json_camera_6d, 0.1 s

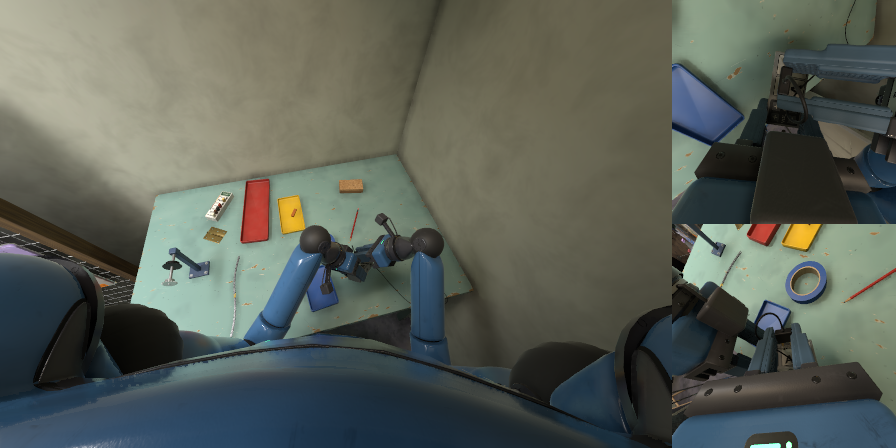R 68 94 693, -66 21 72, 55 -52 65, 23. L 60 155 694, 49 51 71, 79 8 -61, 44. Base. Camera 812, 0 -54 -84
{"right": {"position": [0.068, 0.094, 0.693], "rotation": [-0.514, -0.829, -0.221, 0.552, -0.517, 0.654], "gripper": 0.023}, "left": {"position": [0.060, 0.155, 0.694], "rotation": [0.371, -0.854, 0.364, 0.789, 0.084, -0.608], "gripper": 0.044}, "base": [0.000, 0.000, 0.000]}

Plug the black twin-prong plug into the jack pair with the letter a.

{"right": {"position": [0.068, 0.099, 0.697], "rotation": [-0.514, -0.829, -0.221, 0.552, -0.517, 0.654], "gripper": 0.000}, "left": {"position": [0.060, 0.154, 0.694], "rotation": [0.371, -0.854, 0.364, 0.789, 0.084, -0.609], "gripper": 0.034}, "base": [0.000, 0.000, 0.000]}
